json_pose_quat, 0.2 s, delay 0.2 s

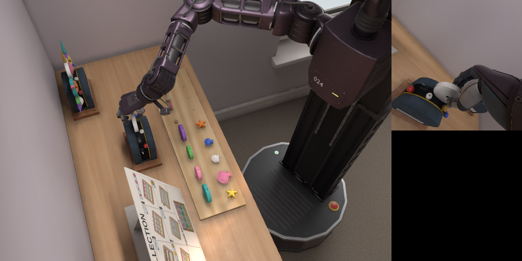R 574 -359 208, -5 -18 -98, 92 -40 3, 22, tips 13 21 104, 20 55 106, 6 55 105, -8 35 49, -18 35 44. Base. Camera 863 303 1215, -34 -42 -84, -77 64 0
{"arm": {"position": [0.574, -0.359, 0.208], "rotation": [0.064, 0.832, 0.546, -0.070], "gripper": 0.022, "thumb": [0.013, 0.021, 0.104], "index": [0.020, 0.055, 0.106], "middle": [0.006, 0.055, 0.105], "ring": [-0.008, 0.035, 0.049], "little": [-0.018, 0.035, 0.044]}, "base": [0.000, 0.000, 0.000]}

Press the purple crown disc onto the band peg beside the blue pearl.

{"arm": {"position": [0.573, -0.359, 0.207], "gripper": 0.026, "thumb": [0.013, 0.019, 0.104], "index": [0.020, 0.059, 0.105], "middle": [0.005, 0.058, 0.105], "ring": [-0.008, 0.033, 0.055], "little": [-0.017, 0.033, 0.050]}}
